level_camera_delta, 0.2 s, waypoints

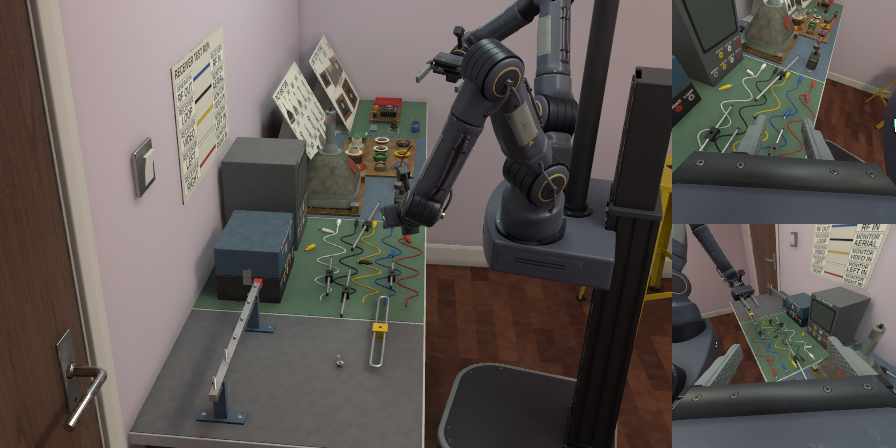R 291 600 2094, -53 28 -80, -84 -7 54, 110. L 150 782 1594, -13 53 84, 98 -6 19, 45. Base. Camera 958, 0 45 89, 100 -1 0

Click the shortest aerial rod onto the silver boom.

R500501499500500500500 L490540500485512501493 B500499500
